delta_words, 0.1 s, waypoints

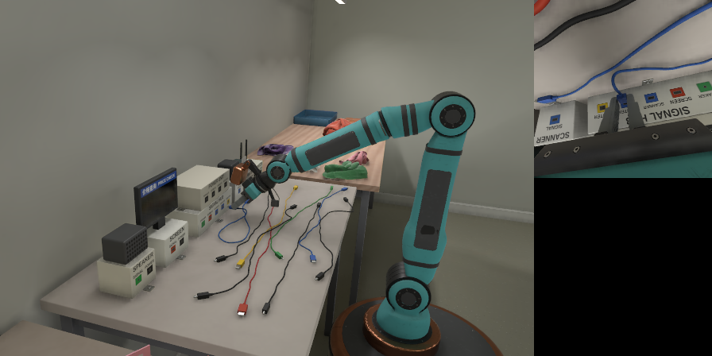R -91 553 1365, -68 71 21, -30 0 -95, 15. Camera 602, 1 31 95, 100 -4 0

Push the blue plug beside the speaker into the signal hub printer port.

R left 11 down 1 away 3 tipaway 0 close 15
